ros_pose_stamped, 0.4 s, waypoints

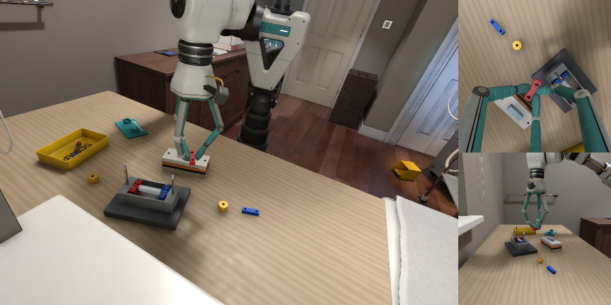R 658 -21 909, 0 0 -100, 51 -86 0, 8, tips 0 -14 199, 5 6 198, -6 6 197. Base. Camera 1042 172 1214, -80 -22 -55, -35 93 14
pose: {position: {x: 0.6579, y: -0.0214, z: 0.9091}, orientation: {x: -0.964, y: -0.266, z: 0.001, w: 0.002}}
gripper: {position: 0.0076}
thumb: {thumb_x: 0.0000, thumb_y: -0.0140, thumb_z: 0.1989}
index: {index_x: 0.0053, index_y: 0.0063, index_z: 0.1977}
middle: {middle_x: -0.0056, middle_y: 0.0063, middle_z: 0.1974}
base: {forward: 0.0000, left: 0.0000, turn_left: 0.000}

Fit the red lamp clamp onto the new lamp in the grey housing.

pose: {position: {x: 0.7296, y: -0.1217, z: 0.9080}, orientation: {x: -0.994, y: -0.110, z: 0.001, w: 0.000}}
gripper: {position: 0.0000}
thumb: {thumb_x: 0.0000, thumb_y: -0.0039, thumb_z: 0.1957}
index: {index_x: -0.0003, index_y: 0.0000, index_z: 0.1949}
middle: {middle_x: 0.0001, middle_y: 0.0000, middle_z: 0.1945}
